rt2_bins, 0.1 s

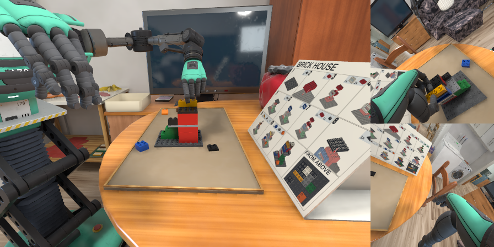R 499 -117 239, 0 0 -100, 100 -1 0, 96, tips 15 -12 123, 21 106 124, 4 107 126, -13 107 122, -28 104 102. L 529 268 140, -4 6 -100, -38 92 7, 4, tips 18 -32 107, 18 -58 108, 7 -45 63, -10 -43 56, -22 -42 51. Base. Camera 778 -288 287, -40 85 -34, 91 42 -3

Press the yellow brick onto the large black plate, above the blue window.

0 128 128 128 128 128 128 0 128 128 128 128 128 128 128 128 128 128 128 128 128 128 128 128 128 128 128 128 128 255 128 128 128 128 128 128 128 128 128 128 128 128 128 128 128 128 128 128
